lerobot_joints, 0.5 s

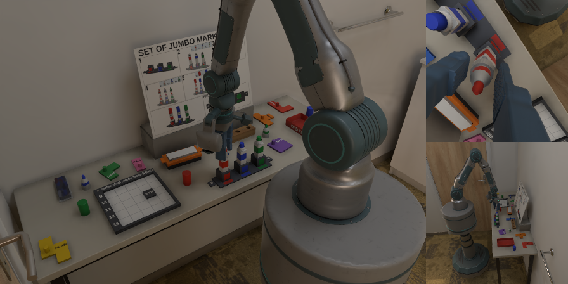R joints 4 30 135 2 15 -30, 408 -27 109, 0 1 -100, -41 91 0, 36. Torso joints 251. Base. Camera -233 610 784, 60 -56 -57, -70 -72 -2
{"j1.pos": 4.3, "j2.pos": 29.9, "j3.pos": 134.6, "j4.pos": 1.7, "j5.pos": 15.1, "j6.pos": -30.3, "grip.pos": 40, "t1.pos": 251.1, "forward.pos": 0.0, "left.pos": 0.0, "turn_left.pos": 0.0}

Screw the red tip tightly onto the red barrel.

{"j1.pos": 6.9, "j2.pos": 29.7, "j3.pos": 135.3, "j4.pos": 2.3, "j5.pos": 15.3, "j6.pos": -98.2, "grip.pos": 40, "t1.pos": 251.1, "forward.pos": 0.0, "left.pos": -0.1, "turn_left.pos": 0.0}
